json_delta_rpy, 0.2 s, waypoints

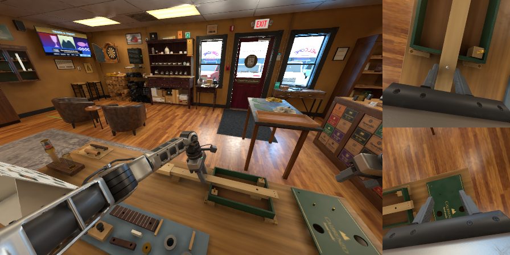R 504 -439 185, 42 -7 -91, -15 -99 0, 60. L 566 35 45, -4 -36 -93, -99 13 0, 35. Base. Camera 131 17 514, 88 16 -44, 18 -98 0

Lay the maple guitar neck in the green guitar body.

{"right": {"position": {"x": -0.2, "y": -0.1, "z": 0.1}}, "left": {"position": {"x": 0.1, "y": 0.2, "z": -5.0}, "rotation": {"roll": 0.2, "pitch": -0.2, "yaw": 0.0}, "grip": 0.00}, "base": {"forward": -0.1, "left": 0.0, "turn_left": 0.0}}
